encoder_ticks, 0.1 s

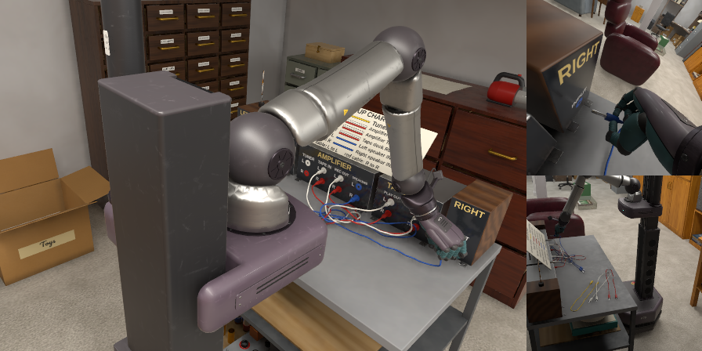R joints 3 71 0 81 105 -37 -21, 624 -135 44, 26 0 -97, 0 -100 0, 1, tips 18 34 106, 19 56 108, 7 45 62, -10 43 56, -22 42 51. Torso joints 821. Base. Camera -344 -416 697, 63 62 -46, 72 -69 6
2077,2855,2046,2972,3238,1623,1804,1,18,34,106,19,56,108,7,45,62,-10,43,56,-22,42,51,821,0,0,2048

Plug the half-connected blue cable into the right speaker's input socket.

2078,2861,2048,2961,3242,1618,1801,0,19,41,102,21,46,102,7,46,62,-10,44,55,-22,42,50,821,0,0,2048
